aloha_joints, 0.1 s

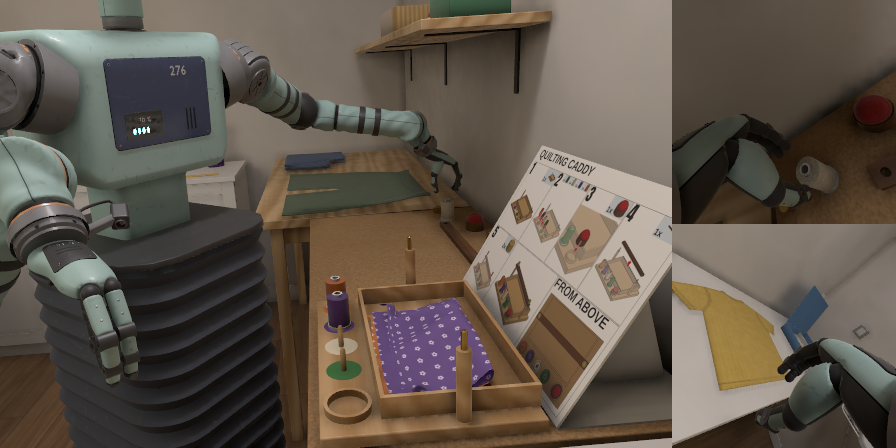R joints 2 22 8 140 42 -109 57, 400 -333 196, 25 -8 -96, 93 -26 26, 45, tips 13 10 105, 18 68 105, 3 68 105. L joints -27 64 27 73 72 -53 39, 231 767 90, 0 -1 -100, -61 -79 0, 45, tips 13 -10 105, 18 -68 105, 3 -68 106. Torso joints 310. Base. Camera 793 -541 424, -56 78 -29, 82 57 -7
[-0.476, 1.125, 0.467, 1.281, 1.249, -0.923, 0.674, 0.56, 0.013, -0.010, 0.105, 0.018, -0.068, 0.105, 0.003, -0.068, 0.106, 0.039, 0.388, 0.145, 2.437, 0.737, -1.898, 0.996, 0.56, 0.013, 0.010, 0.105, 0.018, 0.068, 0.105, 0.003, 0.068, 0.105, 0.310, 0.000, 0.000, 0.000]

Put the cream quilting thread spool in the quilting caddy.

[-0.467, 1.127, 0.461, 1.269, 1.238, -0.923, 0.678, 0.56, 0.013, -0.010, 0.105, 0.018, -0.069, 0.105, 0.003, -0.068, 0.106, 0.039, 0.389, 0.146, 2.437, 0.738, -1.897, 0.995, 0.56, 0.013, 0.010, 0.105, 0.018, 0.068, 0.105, 0.003, 0.068, 0.105, 0.310, 0.000, 0.000, 0.000]
